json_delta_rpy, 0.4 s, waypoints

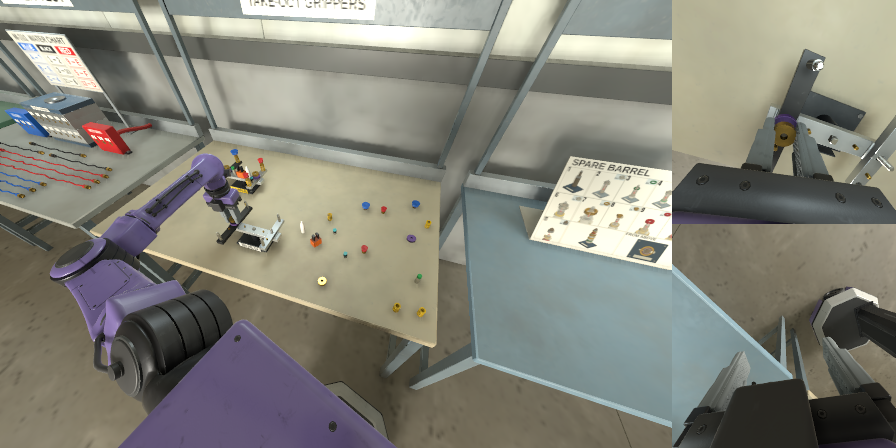R 351 -430 222, 0 0 -100, -97 25 0, 94. L 359 651 88, 0 0 -100, 44 -90 0, 25. Base. Head 34 48. Camera 116 44 669, 55 37 -75, 56 -83 0

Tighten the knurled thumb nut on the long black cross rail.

{"right": {"position": {"x": -0.6, "y": -0.1, "z": 0.5}, "rotation": {"roll": 0.3, "pitch": 0.1, "yaw": 0.3}}, "left": {"position": {"x": -0.8, "y": -0.6, "z": -0.6}, "rotation": {"roll": 0.0, "pitch": 0.0, "yaw": 0.2}, "grip": 0.39}, "base": {"forward": -0.2, "left": -0.1, "turn_left": 0.0}}
